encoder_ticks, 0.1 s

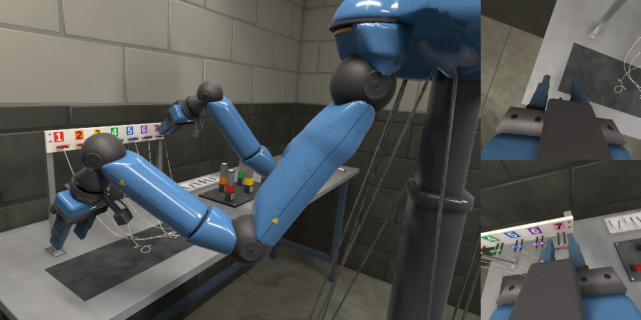R joints -29 37 106 -35 -95 25, 666 -33 323, 80 -21 -56, -25 -97 0, 29. L joints 25 26 102 15 -101 -24, 611 404 147, 50 -4 -86, -9 -100 0, 43. Torso joints 644. Base. Camera 71 854 469, 34 -91 -22, -93 -36 5
1714,2466,3255,1645,969,2334,29,2336,2340,3209,2218,901,1773,43,644,0,0,2048

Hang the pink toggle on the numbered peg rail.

1729,2476,3224,1659,993,2338,23,2336,2340,3210,2219,901,1773,43,644,0,0,2048
